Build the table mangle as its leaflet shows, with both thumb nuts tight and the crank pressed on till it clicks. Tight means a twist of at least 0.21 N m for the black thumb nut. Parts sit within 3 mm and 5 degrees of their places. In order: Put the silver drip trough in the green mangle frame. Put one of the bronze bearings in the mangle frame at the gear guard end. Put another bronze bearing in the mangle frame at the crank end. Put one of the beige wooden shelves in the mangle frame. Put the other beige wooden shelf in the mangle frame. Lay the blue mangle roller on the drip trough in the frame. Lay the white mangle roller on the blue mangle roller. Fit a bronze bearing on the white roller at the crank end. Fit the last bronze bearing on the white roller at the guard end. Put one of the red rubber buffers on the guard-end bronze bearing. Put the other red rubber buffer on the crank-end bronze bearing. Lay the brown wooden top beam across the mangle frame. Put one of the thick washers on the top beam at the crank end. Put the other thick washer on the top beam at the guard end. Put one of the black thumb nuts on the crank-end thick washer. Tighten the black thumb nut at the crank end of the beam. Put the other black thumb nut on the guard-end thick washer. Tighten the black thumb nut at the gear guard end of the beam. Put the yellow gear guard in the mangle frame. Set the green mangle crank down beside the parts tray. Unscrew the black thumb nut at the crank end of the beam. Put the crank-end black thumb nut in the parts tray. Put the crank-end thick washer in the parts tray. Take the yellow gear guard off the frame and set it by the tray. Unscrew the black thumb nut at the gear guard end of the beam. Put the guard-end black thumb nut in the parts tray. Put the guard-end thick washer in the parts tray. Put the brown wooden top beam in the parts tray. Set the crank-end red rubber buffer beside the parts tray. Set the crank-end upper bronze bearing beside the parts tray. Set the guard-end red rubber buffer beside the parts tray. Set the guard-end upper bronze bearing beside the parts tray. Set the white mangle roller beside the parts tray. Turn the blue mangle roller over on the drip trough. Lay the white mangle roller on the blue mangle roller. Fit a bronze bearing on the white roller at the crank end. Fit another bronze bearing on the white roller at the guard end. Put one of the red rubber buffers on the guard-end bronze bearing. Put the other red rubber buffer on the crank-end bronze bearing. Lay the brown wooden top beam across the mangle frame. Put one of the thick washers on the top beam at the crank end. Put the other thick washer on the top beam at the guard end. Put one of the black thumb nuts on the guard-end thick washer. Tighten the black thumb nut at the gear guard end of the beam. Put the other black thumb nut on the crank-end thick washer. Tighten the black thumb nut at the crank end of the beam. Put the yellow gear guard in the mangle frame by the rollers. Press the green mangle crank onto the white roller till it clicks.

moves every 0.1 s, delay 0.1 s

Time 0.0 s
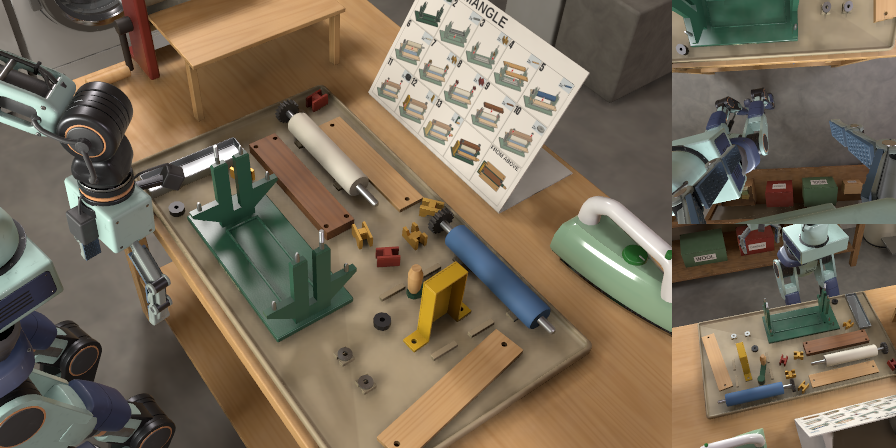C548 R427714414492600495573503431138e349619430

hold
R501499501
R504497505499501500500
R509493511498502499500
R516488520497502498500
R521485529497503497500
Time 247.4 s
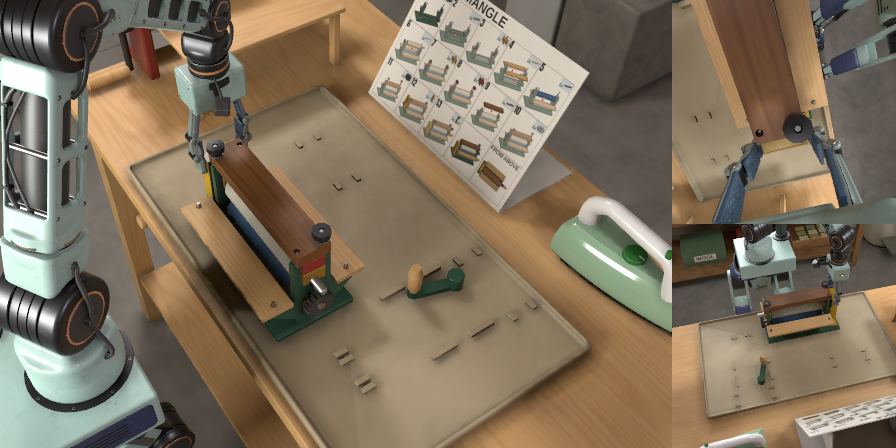C548 R447737501500600500418499443067e421622430

R500504500
R500504500
R500504500
hold
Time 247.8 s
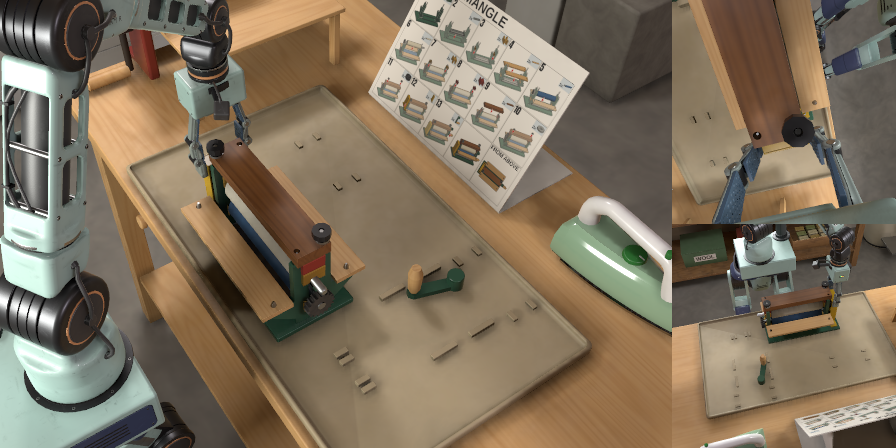C548 R447739501500600499418500443067e421622431

hold
R500501500500500500514
R500501500500500500513
hold
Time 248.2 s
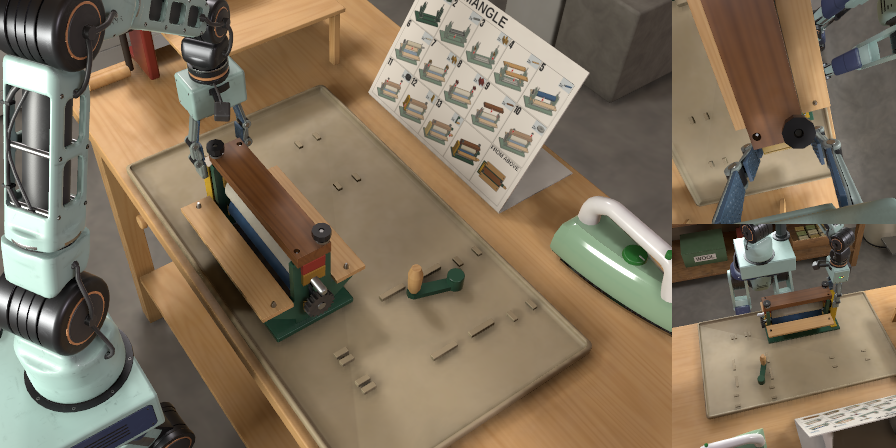C548 R447739501500600499418499443074e422622431

hold
R500498500
R500490500
R500480500
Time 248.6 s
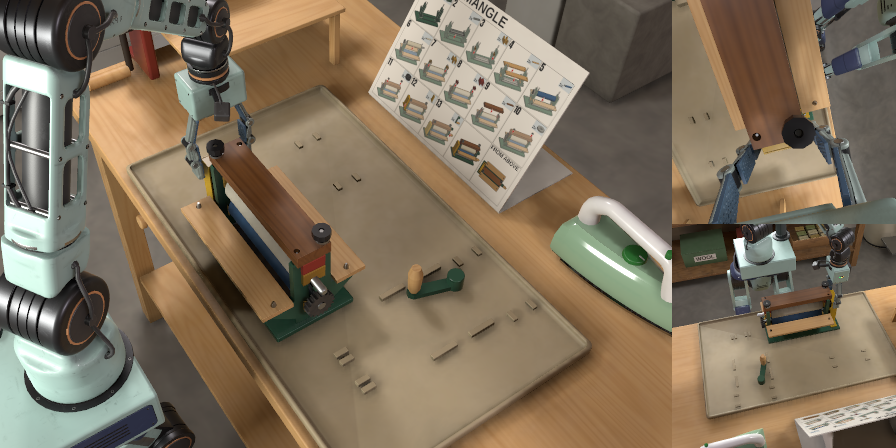C548 R447738501500600499418500443080e421622430

R500467500
R500456500500499500500
R500450500501495501500
R502450499501491501462
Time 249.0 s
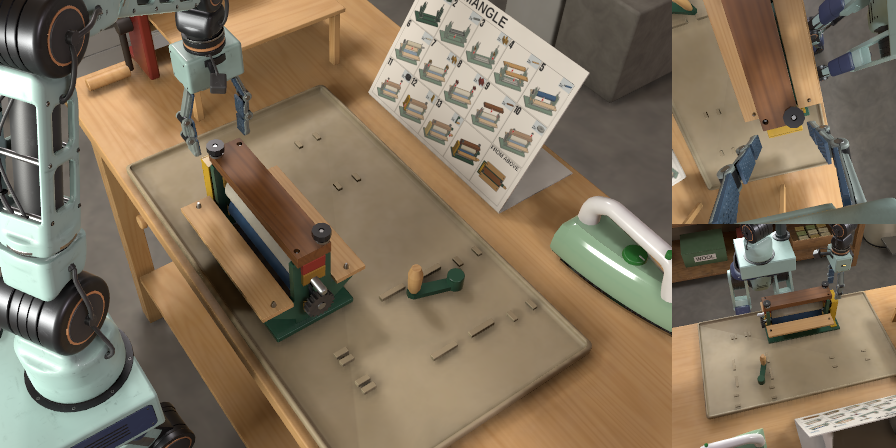C548 R447717501500600501420500439080e418619423

R512454495501488502500
R523462491502486502500
R535485487502486502500
R542506483501486502500
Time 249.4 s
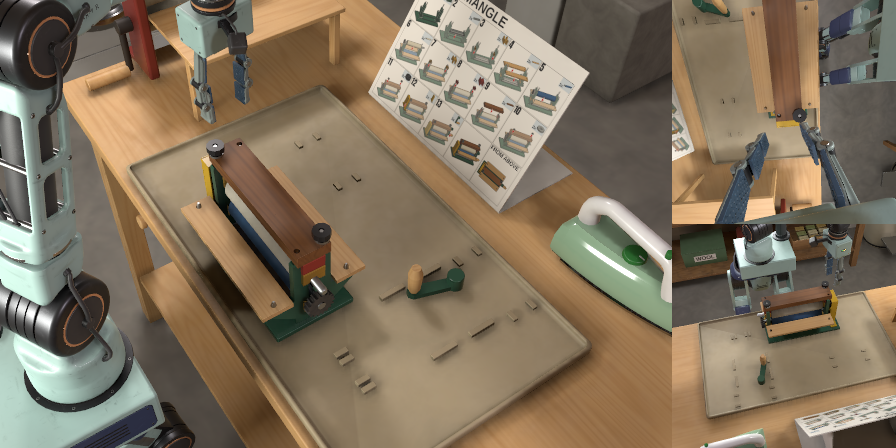C548 R459706497497600503434500425042e418618418

R545520483501486503500
R545524483502486502500
R543525483502486502500
R543525483501486502500
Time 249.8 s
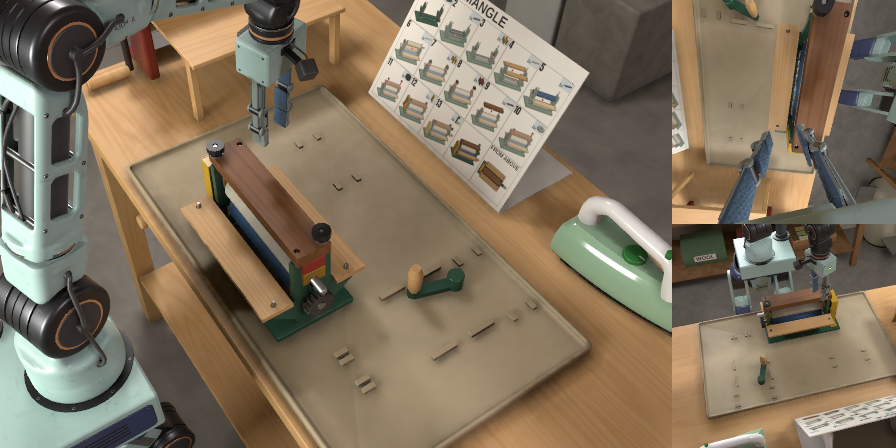C548 R477716489491599505452500412042e426620422

R544525484501486502500
R543525483501486502500
R543524483501486502500
R543525483501486502500
